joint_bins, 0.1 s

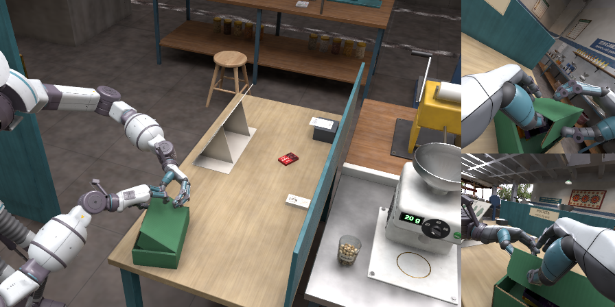R joints 62 41 -53 127 11 -49 67, 674 24 949, 36 51 -78, 85 17 51, 60, tips 24 19 153, 30 99 155, 6 100 154. L joints 72 53 -64 99 137 -23 -1, 717 73 922, -20 -93 -31, -97 23 -4, 42, tips 22 -26 154, 30 -89 155, 6 -89 155. Torso joints 441. Base. Camera 1078 -1207 2135, -8 80 -60, 99 12 3

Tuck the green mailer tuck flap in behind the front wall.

128 128 128 127 127 130 127 105 127 122 128 128 130 128 128 129 128 128 128 128 128 128 128 128 59 128 128 128 128 128 128 128 128 128 128 128 128 128
